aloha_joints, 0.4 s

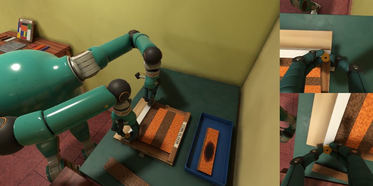R joints 136 -7 -72 57 93 -93 42, 357 279 39, 1 0 -100, 62 78 0, 14, tips 0 -16 145, 12 15 146, -12 16 146. L joints -35 69 76 134 98 -100 -40, 233 476 37, -1 -1 -100, -52 85 0, 14, tips 0 16 145, 12 -14 146, -12 -15 146. Torso joints 303. Base. Camera 700 172 585, -66 34 -68, 49 87 -5
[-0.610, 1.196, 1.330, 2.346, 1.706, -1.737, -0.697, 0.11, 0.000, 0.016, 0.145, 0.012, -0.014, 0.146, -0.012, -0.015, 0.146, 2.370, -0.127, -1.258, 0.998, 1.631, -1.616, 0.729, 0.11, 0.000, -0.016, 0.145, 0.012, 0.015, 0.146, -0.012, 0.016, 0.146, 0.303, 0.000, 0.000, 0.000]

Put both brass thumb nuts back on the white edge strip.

[-0.609, 1.205, 1.321, 2.339, 1.699, -1.731, -1.639, 0.00, 0.000, 0.008, 0.142, 0.012, -0.008, 0.144, -0.012, -0.011, 0.145, 2.369, -0.134, -1.257, 0.990, 1.628, -1.616, 1.671, 0.00, 0.000, -0.009, 0.142, 0.012, 0.009, 0.144, -0.012, 0.009, 0.144, 0.304, 0.000, 0.000, 0.000]
